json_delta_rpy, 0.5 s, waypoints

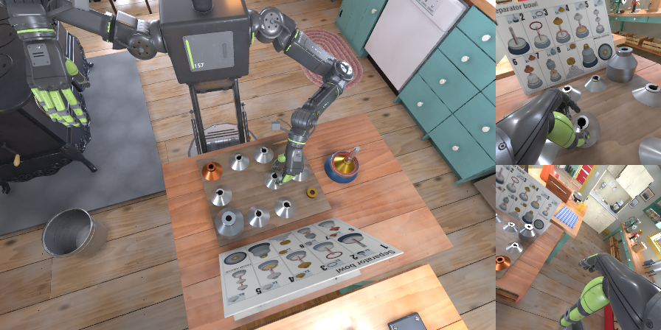R 369 -326 382, 0 0 -100, 100 0 0, 96, tips 15 -12 123, 21 106 124, 4 106 125, -13 107 122, -28 104 102. L 510 159 47, 3 -46 -89, -100 -4 -1, 24, tips 15 -20 124, 15 -74 125, 6 -43 74, -10 -40 66, -21 -39 60. Base. Camera 825 -18 827, -43 10 -90, 19 98 1

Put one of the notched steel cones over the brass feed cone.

{"right": {"position": {"x": 0.0, "y": -0.2, "z": 0.0}}, "left": {"position": {"x": -0.5, "y": 0.0, "z": -6.0}, "rotation": {"roll": 0.1, "pitch": 0.0, "yaw": 0.4}, "grip": 0.04, "thumb": {"thumb_x": -0.2, "thumb_y": -9.3, "thumb_z": -1.4}, "index": {"index_x": 0.6, "index_y": 9.7, "index_z": -1.2}, "middle": {"middle_x": 0.0, "middle_y": -0.6, "middle_z": -0.2}, "ring": {"ring_x": 0.0, "ring_y": 0.0, "ring_z": -2.0}, "little": {"little_x": 0.0, "little_y": 0.0, "little_z": -1.5}}, "base": {"forward": 0.0, "left": 0.1, "turn_left": 0.0}}
